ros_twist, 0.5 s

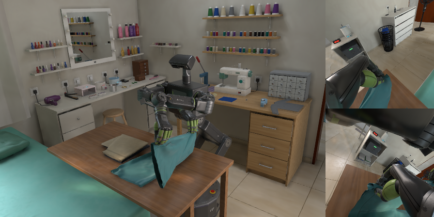R 257 330 963, 4 27 -96, 12 95 28, 2, tips 14 30 124, 21 46 124, 2 48 126, -13 49 123, -27 49 109. L 646 474 1075, 38 -1 -93, -12 -99 -4, 0, tips 12 -37 126, 19 -51 126, 4 -51 125, -13 -47 122, -28 -49 110. Base. Camera 1270 1388 1644, -56 -76 -34, -79 60 -5

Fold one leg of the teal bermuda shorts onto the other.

right_twist: {linear: {x: 0.000, y: 0.000, z: 0.000}, angular: {x: 0.00, y: 0.00, z: 0.00}}
right_gripper: {position: 0.000}
right_thumb: {thumb_x: 0.000, thumb_y: 0.000, thumb_z: 0.000}
right_index: {index_x: 0.000, index_y: 0.000, index_z: 0.000}
right_middle: {middle_x: 0.000, middle_y: 0.000, middle_z: 0.000}
right_ring: {ring_x: 0.000, ring_y: 0.000, ring_z: 0.000}
right_little: {little_x: 0.000, little_y: 0.000, little_z: 0.000}
left_twist: {linear: {x: 0.000, y: 0.000, z: 0.000}, angular: {x: 0.00, y: 0.00, z: 0.00}}
left_gripper: {position: 0.000}
left_thumb: {thumb_x: 0.000, thumb_y: 0.000, thumb_z: 0.000}
left_index: {index_x: 0.000, index_y: 0.000, index_z: 0.000}
left_middle: {middle_x: 0.000, middle_y: 0.000, middle_z: 0.000}
left_ring: {ring_x: 0.000, ring_y: 0.000, ring_z: 0.000}
left_little: {little_x: 0.000, little_y: 0.000, little_z: 0.000}
cmd_vel: {linear: {x: 0.000, y: 0.000}, angular: {z: 0.000}}
